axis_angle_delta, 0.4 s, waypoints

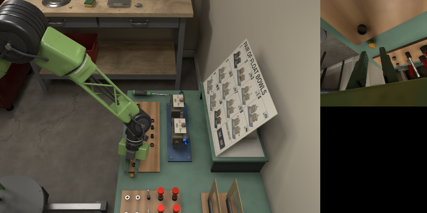R 846 -126 915, -13 -40 -91, 95 -31 0, 27. Base. Camera 924 -621 1866, 5 66 -75, 100 -6 1

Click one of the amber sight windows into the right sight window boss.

position: -0.4 -0.9 -2.5; rotation: -0.61 0.70 -0.36 0.1
base: 0.0 0.0 0.0
